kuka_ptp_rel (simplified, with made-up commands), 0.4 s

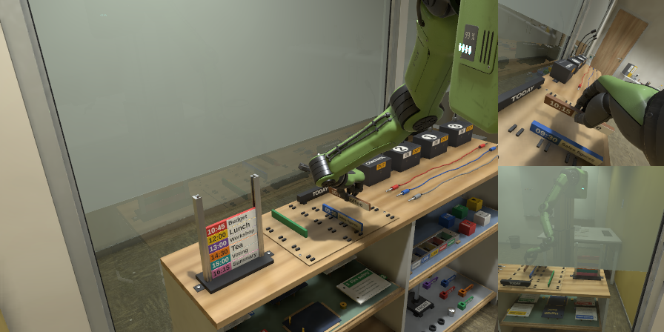R joints -15 39 57 -81 143, 110 -628 74, -14 -30 -94, -78 -55 29, 3, tips 15 38 124, 23 57 125, 6 56 126, -10 39 58. Torso joints 900. Base. Camera 402 494 698, 0 -91 -41, -100 3 -7

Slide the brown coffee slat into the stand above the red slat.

PTP_REL {A1 -5.19, A2 2.58, A3 21.30, A4 -8.01, A5 -11.58}
GRIP(0.0)
